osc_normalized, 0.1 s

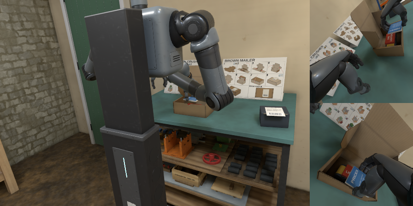R 454 -17 114, -1 -1 -100, 99 -15 -1, 55, tips 16 6 123, 26 78 124, 6 78 124, -15 75 120. L 536 252 152, 4 -3 -100, -67 74 -5, 60, tips 16 -8 123, 27 -85 124, 6 -85 124, -16 -86 121. Base. Camera -665 -506 482, 79 53 -30, 53 -84 -10

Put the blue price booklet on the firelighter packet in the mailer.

[0.078, 0.012, -0.051, 0.010, -0.009, 0.037, 0.15, 0.000, 0.000, 0.000, 0.000, 0.000, 0.000, 0.000, 0.000, 0.000, 0.000, 0.000, 0.000, 0.000, 0.000, 0.000, 0.000, 0.000, 0.000, -0.26, 0.000, 0.000, 0.000, 0.000, 0.000, 0.000, 0.000, 0.000, 0.000, 0.000, 0.000, 0.000, 0.000, 0.000, 0.000]
